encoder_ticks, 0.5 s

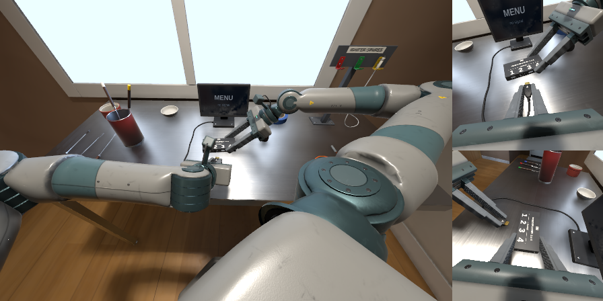R joints 76 104 -84 137 -74 38 -28, 421 -366 19, 47 56 -68, 77 -64 1, 60. L joints 87 -9 -96 129 -147 86 90, 386 -267 17, 48 -61 -63, -78 -62 0, 19. Torso joints 557. Camera 112 -58 433, 50 -47 -72, -69 -73 0
2915,3232,1092,3605,1209,2486,1728,60,3041,1946,958,3514,380,3024,3068,19,557

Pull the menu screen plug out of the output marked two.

2916,3233,1092,3606,1206,2486,1731,88,3042,1946,957,3514,379,3022,3070,46,557
